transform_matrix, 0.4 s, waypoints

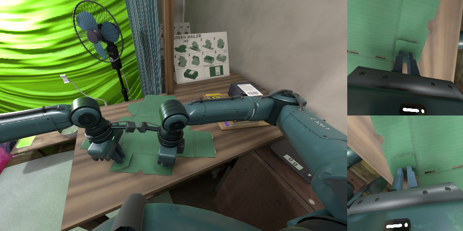R 347 -54 21, 4 12 -99, 95 -32 0, 12. L 399 99 21, -3 -13 -99, -95 32 -1, 12. Base. Head -14 41. Camera 111 -21 436, 73 -19 -66, -25 -97 0
right matrix: 0.320 0.947 0.038 0.347 0.939 -0.323 0.117 -0.054 0.122 -0.002 -0.992 0.021; gripper: 0.012
left matrix: -0.323 -0.946 -0.032 0.399 -0.937 0.325 -0.128 0.099 0.131 -0.011 -0.991 0.021; gripper: 0.012
base: 0.000 0.000 0.000
head: -0.251 0.722

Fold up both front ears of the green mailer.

right matrix: 0.320 0.947 0.038 0.343 0.939 -0.322 0.119 -0.094 0.125 -0.002 -0.992 0.045
left matrix: -0.324 -0.946 -0.034 0.420 -0.937 0.325 -0.130 0.133 0.134 -0.010 -0.991 0.045
